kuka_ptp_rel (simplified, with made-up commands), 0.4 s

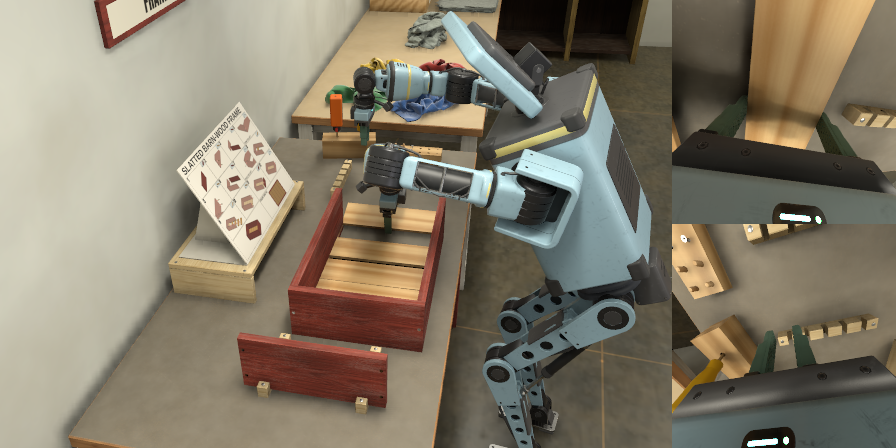R joints 118 26 -82 50 84 -95 -165, 675 -274 129, 0 -1 -100, -16 99 -1, 24. L joints 131 14 -120 98 -82 49 89, 487 1 25, 4 -22 -98, 16 -96 22, 91. Torso joints 370. Base. Camera -59 1610 1117, 35 -76 -55, -92 -39 -3

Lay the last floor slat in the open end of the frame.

R: PTP_REL {A1 0.01, A2 0.01, A3 0.00, A4 0.10, A5 0.00, A6 -0.02, A7 0.08}
L: PTP_REL {A1 0.41, A2 0.81, A3 0.03, A4 0.82, A5 0.01, A6 0.14, A7 -0.08}
L: GRIP(77.0)
